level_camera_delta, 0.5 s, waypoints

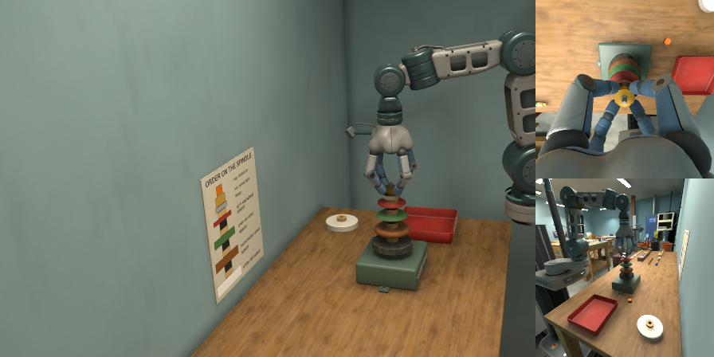R 263 487 1322, 0 100 0, 92 0 38, 30, tips 0 -25 156, 24 0 156, 0 24 156, -25 0 157. Base. Camera 724, -3 32 95, 100 8 0

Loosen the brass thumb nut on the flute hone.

R500499499500417501483t500536474i448500453m500448452r553500451 B500500500
